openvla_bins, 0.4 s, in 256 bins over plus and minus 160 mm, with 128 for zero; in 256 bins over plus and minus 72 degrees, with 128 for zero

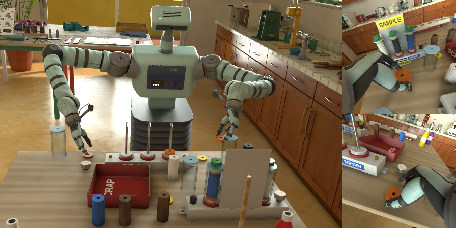R -339 140 1448, 45 84 32, -3 37 -93, 38, tips 13 5 105, 13 73 105, 5 36 62. L 190 87 1336, -52 84 14, -36 -37 86, 21, tips 13 -15 104, 14 -62 105, 5 -37 53. Base. Camera 1518, 7 -93 -37

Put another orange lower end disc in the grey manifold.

128 128 128 128 128 128 118 128 128 128 128 128 128 128 128 128 58 96 124 128 128 128 21 128 128 128 128 128 128 128 128 128 128 128 128
